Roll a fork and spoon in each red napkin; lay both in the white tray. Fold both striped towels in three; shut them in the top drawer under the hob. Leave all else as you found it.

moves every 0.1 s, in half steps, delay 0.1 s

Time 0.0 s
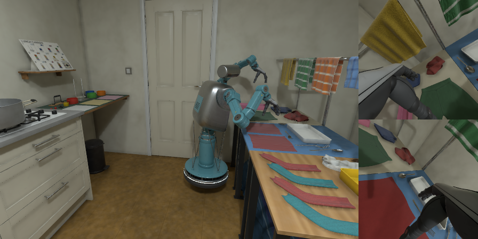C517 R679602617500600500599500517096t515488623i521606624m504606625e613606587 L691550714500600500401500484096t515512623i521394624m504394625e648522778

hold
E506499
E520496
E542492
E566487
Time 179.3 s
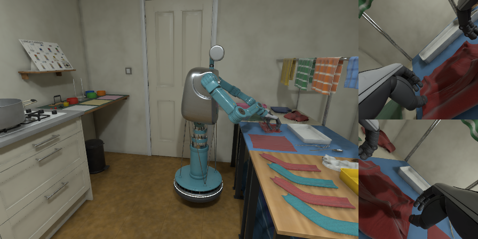C517 R687628611524597496596475485022t515528624i521565625m504566625e599590564 L694628662525597496404525514023t515472624i522434625m504435625e639576738

R528492507503502518500 L528492495503502518500e519472482
R532496508503502518500 L530494495504502520500
R536496508503502518500 L533496494504502520500
R538498509502502520500 L539498493502502520500
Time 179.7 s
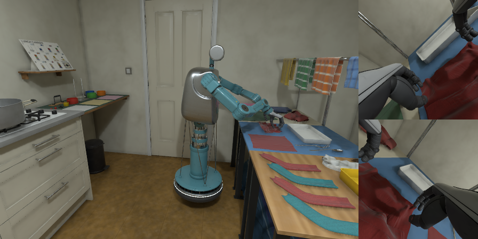C517 R693627613512599499598488484022t515528624i521565625m504566625e606586569 L700627661511599499402511516023t515472624i522434625m504435625e643571735

R536498510501502518500 L537498493501502516500
R530498509502502512500 L530498497502502512500
R519498505501500506500 L520498498501502508500
R509500502500500502500
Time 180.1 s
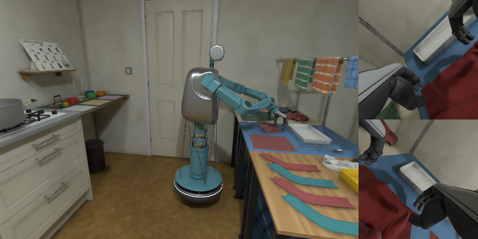C517 R699626615500600500598500482022t515528624i521565625m504566625e614581577 L707626660500600500402500518023t515472624i522434625m504435625e645568728

L502500500
hold
hold
R498508502 L500510500
R497518505 L502520502
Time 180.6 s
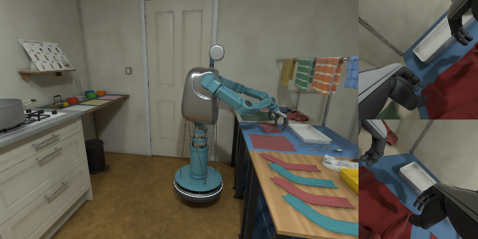C517 R700626615500600500598500482022t515528624i521565625m504566625e615580578 L707626660499600500402499518023t515472624i522434625m504435625e646567727

R497522507 L502524502
R497522507 L502524502
R497522507 L502522500
R497522505 L504522501
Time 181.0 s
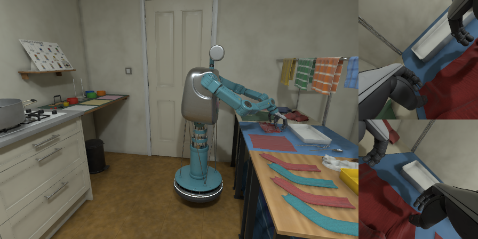C517 R699630616500600500598500482022t515528624i521565625m504566625e614582579 L708631660499600500402499518023t515472624i522434625m504435625e645569726

R498518502 L502520502
R498516502e502500500 L500516502
R500512502 L500510500
R500508500 L500510500
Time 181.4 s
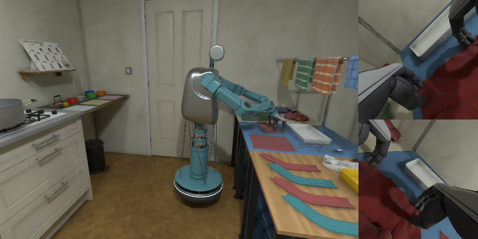C517 R699635617500600500598500482022t515528624i521565625m504566625e613583580 L708634660500600500402500518023t515472624i521435625m504435625e644571725

Lt500498500i500501500m501501500
Lt501494499i500503499m501502500
Lt501491498i499505499m500502499
Lm500502499
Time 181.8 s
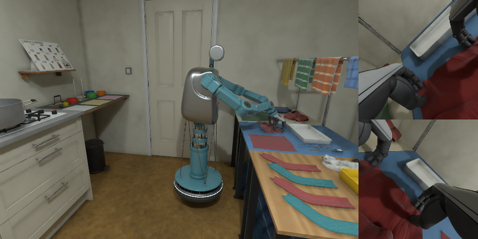C517 R699635617500600500598500482022t515528624i521565625m504566625e614583580 L708635660500600500402500518020t515471624i521436625m504436625e644571725

L498508500t500497500i500502500m500501500
Lt500501501
Lt500503501i500499501
hold
Rt500505500i500496500m500495500 Lt500499500i500501500m500502500
Lt500491498i500505499m500504500
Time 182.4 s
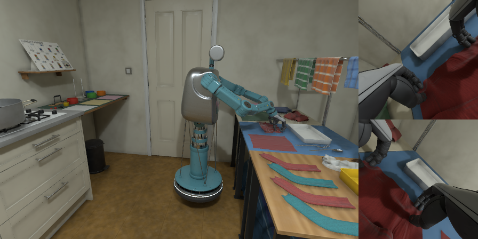C517 R699635617500600500598500482022t515528624i521565625m504566625e614583580 L708635660500600500402500518012t516466623i521440624m504438624e644572725

Ri500495500 Lt501486495i500509497m500505498
Rt500505500i500495500m500495500 Lt501487496m500505499
Ri500495500m500495500 Lt501491497i500506498
Rt500505500i500495500
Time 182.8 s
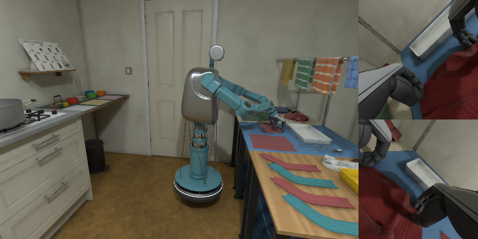C517 R699635617500600500598500482013t515532624i521560625m504560625e614583580 L708635660500600500402500518000t516458621i521445623m504443623e644572725

Rt500505500i500495500m500495500 Li500506499m500502500
Rt500506500i500495500m500495500 Lt501492497i499507498
Rt500506500i500495500m500495500 Lm500503499
Rt500507500i500494500m500495500 Lt501491497i499507497
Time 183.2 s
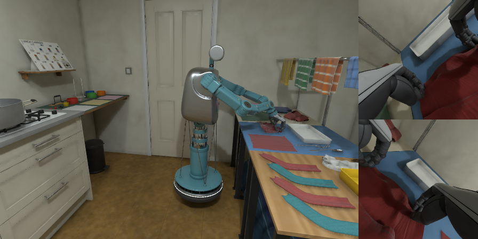C517 R699635617500600500598500482004t515536625i521554626m504554625e614583580 L708635660500600500402500518000t516457621i521445624m504445623e644572725

Rt500508499i500494499m500495500
Rt501508499m500495500 Li500508498m500502500
Rt501508497i499495498m500498499
Rt502516495i499490497m501496498
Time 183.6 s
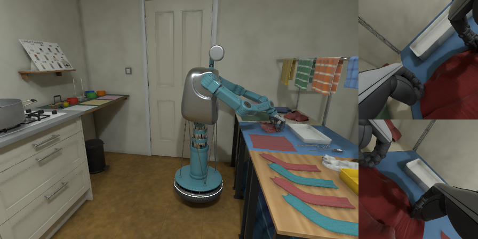C517 R699635617500600500598500482000t514538626i522551626m504549626e614583580 L708635660500600500402500518000t516457622i521445624m504446623e644572725

Rt503523491i498486494m501494496 Lt501490496i500508497m500503499
Rt503524491i498485493m501493496 Li499508497
hold
hold
